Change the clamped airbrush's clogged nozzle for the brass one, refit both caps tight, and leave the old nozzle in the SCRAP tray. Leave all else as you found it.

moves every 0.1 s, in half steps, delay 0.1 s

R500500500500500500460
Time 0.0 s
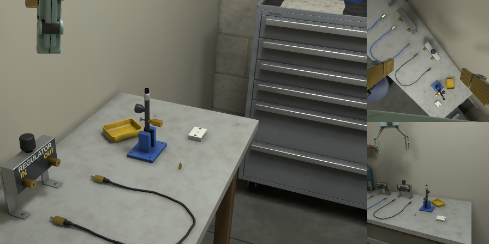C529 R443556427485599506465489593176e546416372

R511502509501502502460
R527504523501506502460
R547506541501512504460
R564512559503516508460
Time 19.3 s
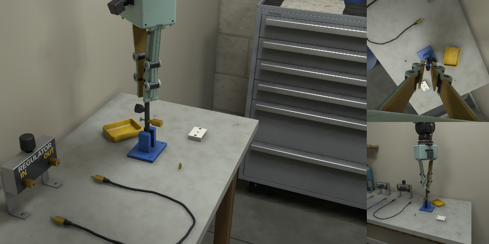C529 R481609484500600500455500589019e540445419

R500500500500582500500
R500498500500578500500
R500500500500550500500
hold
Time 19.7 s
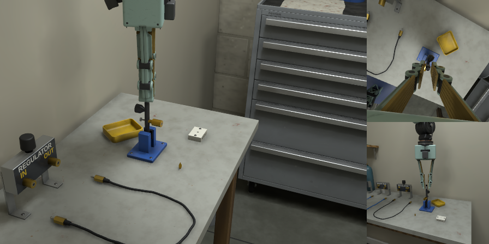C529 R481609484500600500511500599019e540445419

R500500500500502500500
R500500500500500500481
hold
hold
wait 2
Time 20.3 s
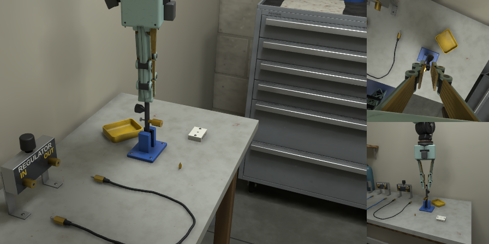C529 R482609484500600500514500599019e540445419

hold
hold
hold
R500500500500496500500
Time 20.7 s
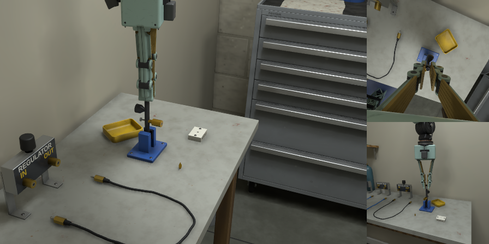C529 R482609484500600500514500599012e540445419

R500500500500470500500
R500500500500438500500
R500500500500422500500
R500500500500418500500
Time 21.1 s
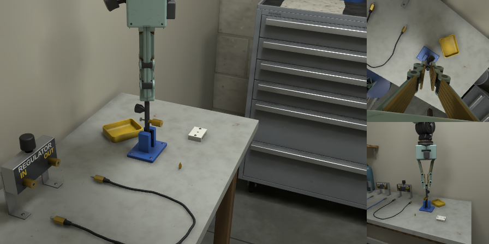C529 R482609484500600500484500599012e540445419

R499500498500420500500
R499500498500420500500
R499500498500418500500
R500500500500418500500
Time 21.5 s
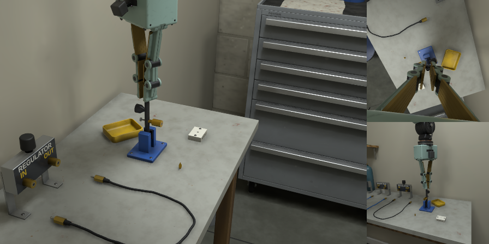C529 R481609484500600500431500573012e540445419

R500500500500418500500
R499500498500418500500
R499500498500418500500
R499500498500420500500
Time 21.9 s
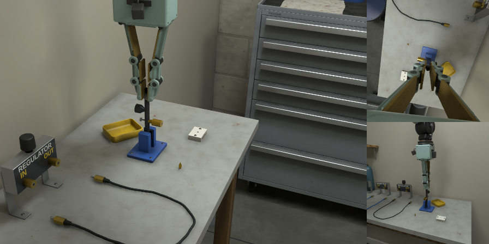C529 R481609484500600500402500520012e540445419

R502500499500420500500
R501500497500418500500
R501500497500418500500
R499500498500418500500
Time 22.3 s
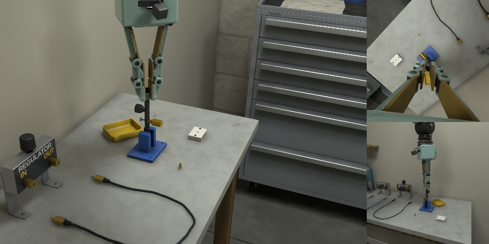C529 R481609484500600501408500461012e540445419

R502500499498418501500
R502500499500420500500
R502500499500420500500
R499500498499418498500
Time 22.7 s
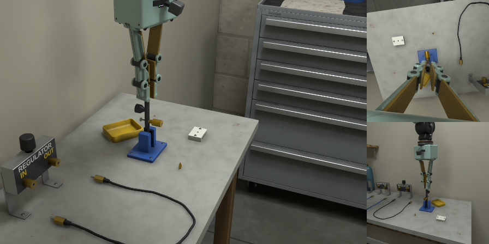C529 R481609484499600501446500416012e540445419

R502500499499418498500
R501500497500418500500
R502500499500420500500
R502500499499420498500
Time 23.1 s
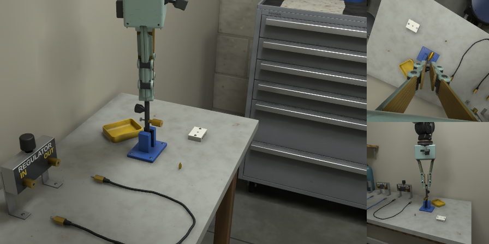C529 R481609484500600500504500400012e540445419

R502500499500420500500
R502500499500418500500
R500500500500418500500
R502500499500420500500
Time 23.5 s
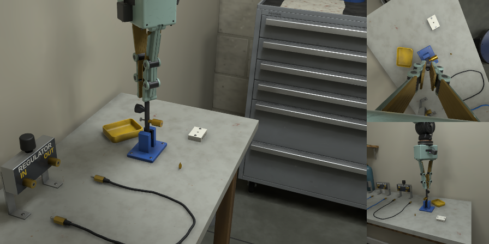C529 R481609484500600500560500420012e540445419

R502500499500418500500
R500500500500418500500
R500500500502418499500
R500500500500420500500
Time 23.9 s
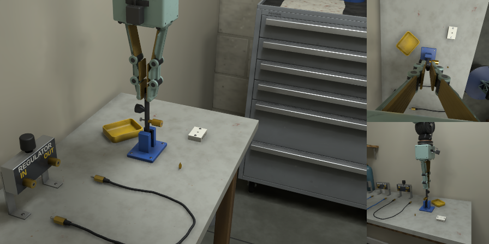C529 R481609484500600500595500469012e540445419

R500500500500438500500
R500500500500470500500
hold
R500500500500500500500
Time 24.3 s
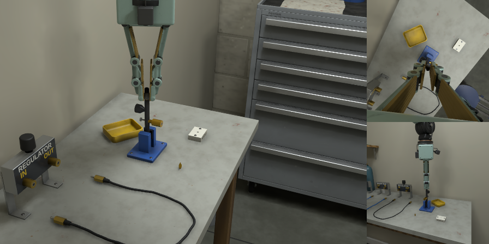C529 R481609484500600500600500504012e540445419

hold
R500500500500500500510
R500500500500500500507
hold
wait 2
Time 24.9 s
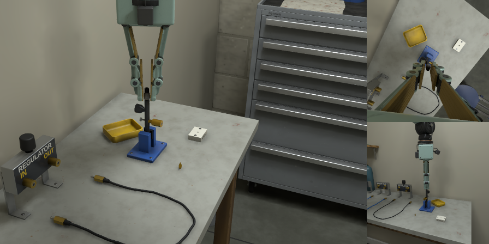C529 R481609484500600500600500504021e540445419

hold
R500500500500518500500
R500500500500550500500
R500500500500574500500
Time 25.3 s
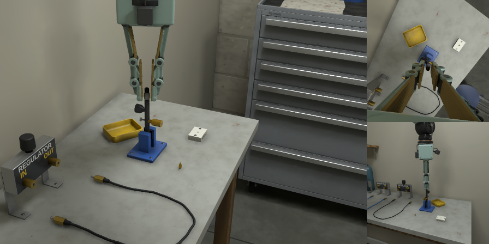C529 R481609484500600500600500500019e540445419

R500500500500580500500
R500500500500582500500
R500500500500582500500
R500500500500582500500
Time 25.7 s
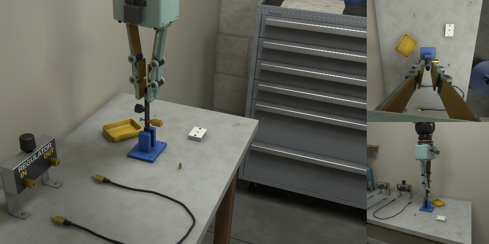C529 R481609484500600500584500446019e540445419

R500500500500582500500
R500500500500580500500
R500500500500582500500
R500500500500582500500
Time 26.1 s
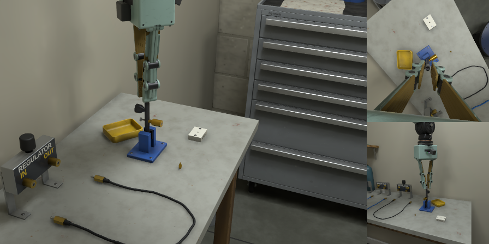C529 R481609484500600500538500408019e540445419

R500500500500582500500
R500500500500580500500
R500500500500580500500
R500500500500582500500
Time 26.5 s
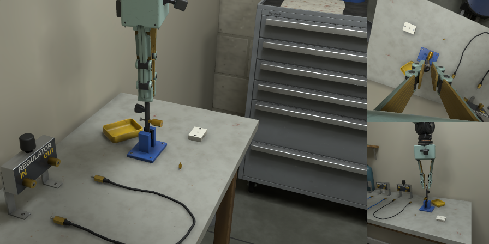C529 R481609484500600500479500402019e540445419

R500500500500582500500
R500500500500580500500
R500500500500580500500
R500500500500582500500
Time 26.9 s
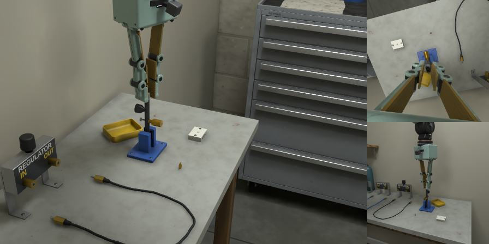C529 R481609484500600500427500432019e540445419

R500500500500582500500
R500500500500582500500
R500500500500580500500
R500500500500582500500
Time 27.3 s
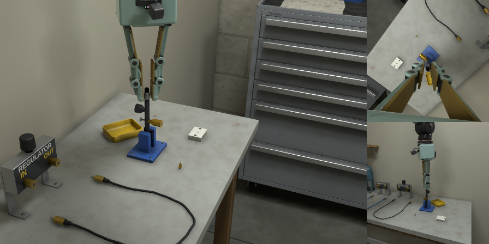C529 R481609484500600500401500485019e540445419

R500500500500582500500
R500500500500580500500
R500500500500580500500
R500500500500580500500
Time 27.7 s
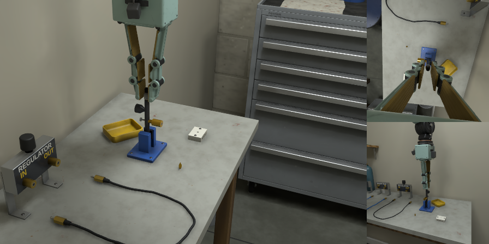C529 R481609484500600500410500544019e540445419

R500500500500582500500
R500500500501582502500
R500500500501580502500
R500500500500580500500
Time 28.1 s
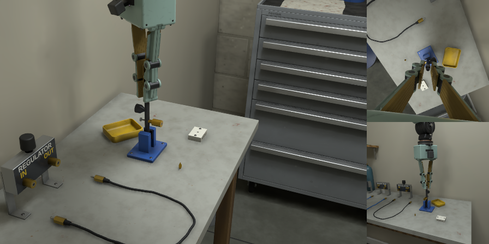C529 R481609484500600500452500587019e540445419

R500500500500582500500
R500500500500574500500
R500498500500544500500
R500500500
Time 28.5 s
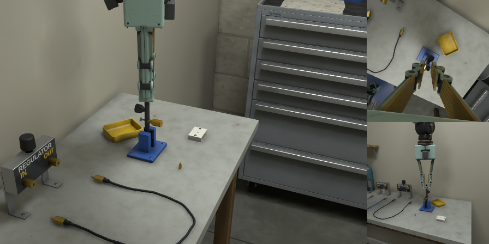C529 R481609484500600500508500600019e540445419

hold
R500500500500500500481
hold
hold
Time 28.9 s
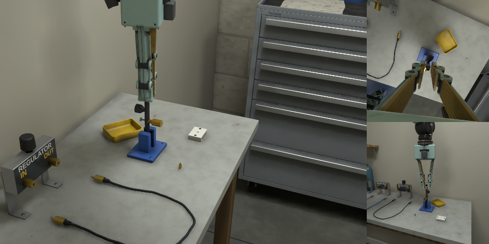C529 R481608484500600500515500599019e540445419

hold
hold
hold
R500500500500492500500
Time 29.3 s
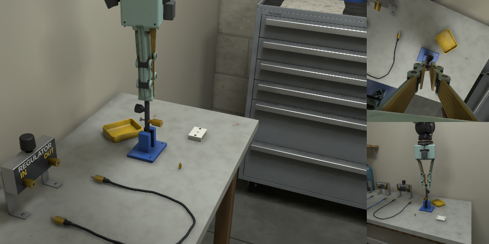C529 R481609484500600500515500599012e540445419

R500500500500462500500
R500500500500434500500
R500500500500420500500
R500500500500420500500
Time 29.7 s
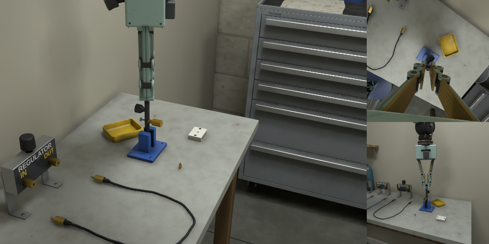C529 R481609484500600500489500599012e540445419

R500500500500420500500
R500500500500418500500
R500500500500418500500
R500500500500418500500
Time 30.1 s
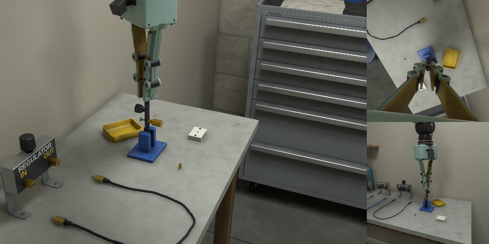C529 R481608484500600500434500575012e540445419

R500500500500418500500
R500500500500420500500
R500500500500420500500
R500500500500418500500
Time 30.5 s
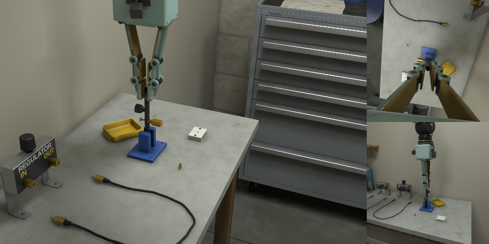C529 R481608484500600500403500525012e540445419

R500500500500418500500
R500500500500420500500
R500500500500420500500
R500500500500418500500
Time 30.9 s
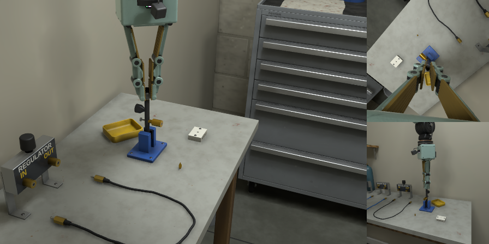C529 R481608484500600500406500465012e540445419

R500500500500418500500
R500500500500418500500
R500500500500420500500
R500500500500420500500
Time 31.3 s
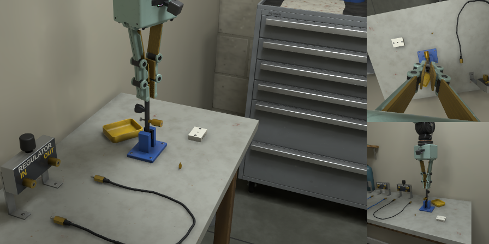C529 R481608484500600500443500418012e540445419

R500500500500418500500
R500500500500418500500
R500500500500418500500
R500500500500420500500
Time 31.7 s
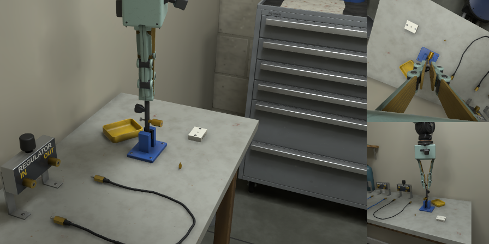C529 R481608484500600500500500400012e540445419

R500500500500418500500
R500500500500418500500
R500498500500418500500
R500498500500420500500
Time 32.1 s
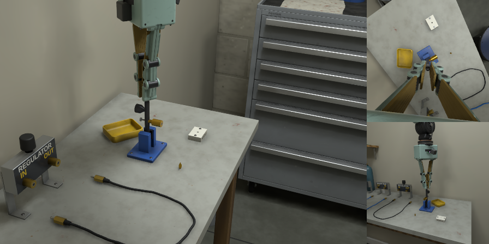C529 R481608484500600500557500418012e540445419

R500498500500418500500
R500496500500420500500
R500498500500420500500
R500498500500420500500
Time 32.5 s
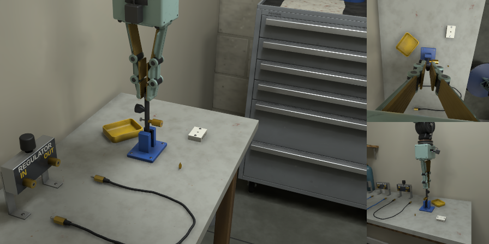C529 R481608484500600500593500464012e540445419

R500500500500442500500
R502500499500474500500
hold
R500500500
